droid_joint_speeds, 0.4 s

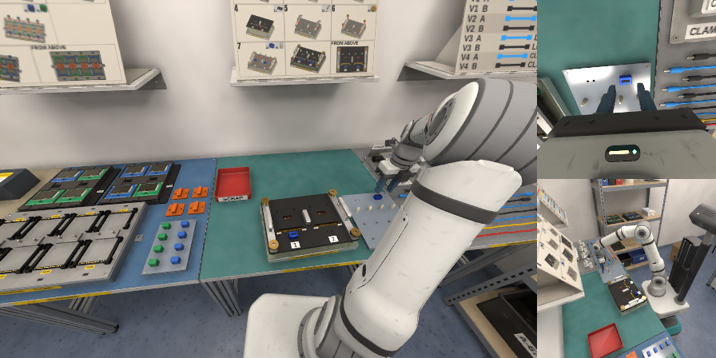R joints 30 18 103 0 59 -40, 489 -245 70, -1 0 -100, 17 -99 -1, 38. Torso joints 312. Base. Camera 7 155 549, 73 4 -68, 6 -100 0

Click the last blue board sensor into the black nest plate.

[0.01, 0.05, 0.03, 0.00, -0.08, -0.01, 0.66, 0.000, 0.000, 0.000, 0.000]
